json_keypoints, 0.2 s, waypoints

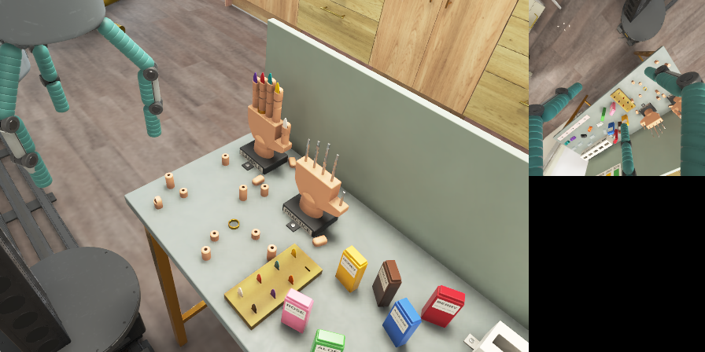R 115 -466 384, 0 0 -100, 0 100 0, 128. Base. Camera 26 -845 682, 49 51 -71, 75 -66 4
{"arm": {"points": [115.3, -466.3, 504.3, 115.2, -540.0, 384.2, 115.2, -392.1, 384.5]}, "base": [0.0, 0.0, 0.000]}

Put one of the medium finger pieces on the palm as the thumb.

{"arm": {"points": [114.8, -464.2, 505.2, 114.8, -538.2, 385.2, 114.8, -390.2, 385.2]}, "base": [0.1, -28.8, 0.002]}
